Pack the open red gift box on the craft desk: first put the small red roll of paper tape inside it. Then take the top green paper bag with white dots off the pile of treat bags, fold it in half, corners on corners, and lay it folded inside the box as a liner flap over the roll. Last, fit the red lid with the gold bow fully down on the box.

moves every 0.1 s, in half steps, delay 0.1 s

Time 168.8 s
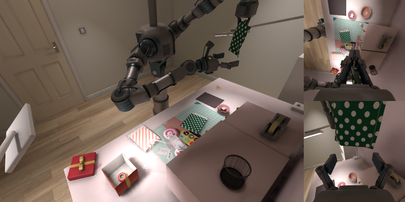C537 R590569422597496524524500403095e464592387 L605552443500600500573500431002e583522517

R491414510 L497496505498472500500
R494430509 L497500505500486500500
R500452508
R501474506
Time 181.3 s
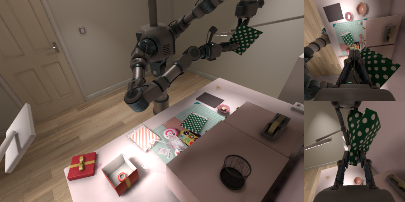C537 R594560435595497530530500405029e478594386 L605552443500600500547500412002e584522517

hold
R502492507500500500497
R504488509 L499498506500502500500
R506488510
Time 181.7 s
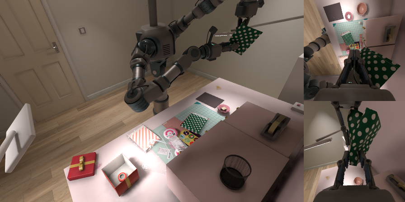C537 R594560436595497530530500405026e478594386 L605552443500600500547500412002e584523517

R504488507 L499498506500502500500
R504488507
R504488509 L497498505500502500500
R502490509
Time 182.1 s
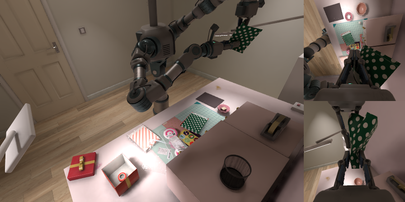C537 R596558436595497530530500405026e481594386 L605552443500600500546500411002e584523517

hold
hold
hold
R495502497 L499498506498492500500
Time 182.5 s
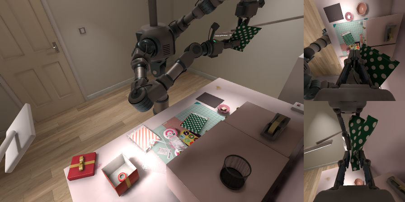C537 R596557437595497530530500405026e482594386 L605552443500600500545500411002e584523517

R490508489 L499498506498484500500
R487508487 L499498506500482500500
R486506488498500500497 L497498505500482500500
R493504496 L497498505500486500500
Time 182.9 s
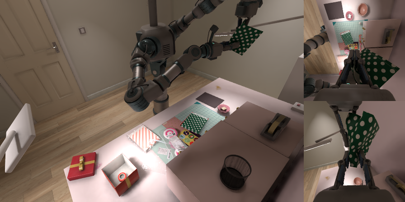C537 R594559434595496530530500405026e478593385 L605552443500600500554500416002e584522517

R501500502500500500490 L499498506500492500500
R508496508
R508496510
R505496512 L499498506500502500500
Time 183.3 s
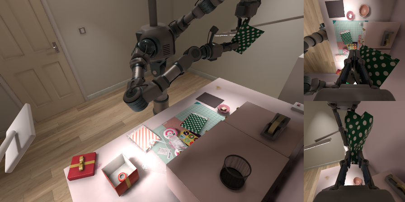C537 R595560434595497530530500405018e477593385 L605552443500600500559500419002e584522517

R505496514
R504496511500500500491 L495500505500502500500
R501496506500500500491
R501496506500500500505
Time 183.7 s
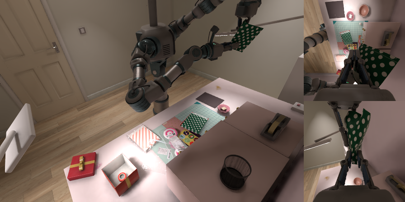C537 R596560435595497530530500405014e479594386 L605552443500600500558500418002e584522517

hold
hold
R499496504500500500497
hold
